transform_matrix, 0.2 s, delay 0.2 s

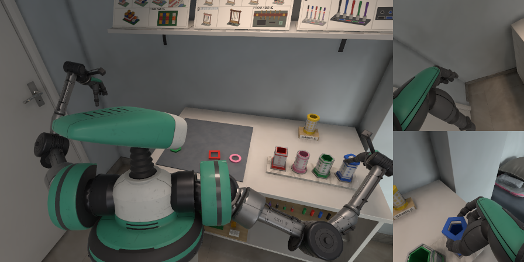R 331 -793 127, 62 20 -76, 31 -95 0, 34, tips 16 14 125, 15 79 125, 6 45 62, -10 43 56, -22 41 51. L 669 327 287, 0 0 -100, -100 0 0, 96, tips 15 12 123, 21 -106 124, 4 -106 125, -13 -107 122, -28 -104 102. Base. Camera -325 -173 784, 81 2 -59, -1 -100 -5
right matrix: 0.720 0.309 0.622 0.331 0.233 -0.951 0.203 -0.793 0.654 -0.002 -0.756 0.127; gripper: 0.034; thumb: 0.016 0.014 0.125; index: 0.015 0.079 0.125; middle: 0.006 0.045 0.062; ring: -0.010 0.043 0.056; little: -0.022 0.041 0.051
left matrix: -0.002 -1.000 -0.003 0.669 -1.000 0.002 0.000 0.327 0.000 0.003 -1.000 0.287; gripper: 0.096; thumb: 0.015 0.012 0.123; index: 0.021 -0.106 0.124; middle: 0.004 -0.106 0.125; ring: -0.013 -0.107 0.122; little: -0.028 -0.104 0.102
base: 0.000 0.000 0.000

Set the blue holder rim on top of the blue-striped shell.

right matrix: 0.719 0.309 0.622 0.331 0.232 -0.951 0.204 -0.794 0.655 -0.002 -0.756 0.119; gripper: 0.019; thumb: 0.017 0.026 0.123; index: 0.016 0.067 0.124; ring: -0.010 0.044 0.056; little: -0.021 0.041 0.052
left matrix: -0.002 -1.000 -0.003 0.669 -1.000 0.002 0.000 0.328 0.000 0.003 -1.000 0.287
